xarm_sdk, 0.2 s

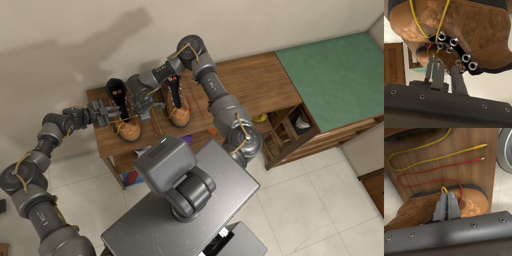R 525 -209 115, 24 -7 -97, -90 37 -25, 4. L 584 -124 166, -8 -83 -55, 88 -31 34, 15. Base. Camera 22 92 1196, 24 -36 -90, -69 -72 10
right.set_servo_cartesian([525.3, -208.7, 115.4, -165.6, 1.6, -112.0])
right.set_gripper_position(30)
left.set_servo_cartesian([584.5, -124.0, 166.4, 148.1, 49.4, 45.1])
left.set_gripper_position(117)
base.move(0.0, 0.0, 0.0)

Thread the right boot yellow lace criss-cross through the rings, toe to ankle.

right.set_servo_cartesian([530.4, -207.0, 101.2, -164.7, 4.1, -110.8])
right.set_gripper_position(0)
left.set_servo_cartesian([568.9, -133.0, 150.7, 144.5, 49.8, 39.0])
base.move(-0.2, 0.0, 0.0)
